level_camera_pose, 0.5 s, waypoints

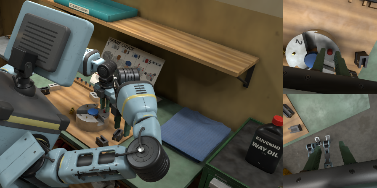R 4 662 874, 0 100 0, 64 0 -77, 45. L -85 797 1205, 0 100 0, 76 0 -65, 24. Base. Camera 893, 6 50 86, 99 -11 0
R501665468500600500564500423045 L479699551500600500576500435024 B500500500

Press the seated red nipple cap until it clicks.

L479698551500600500576500435000
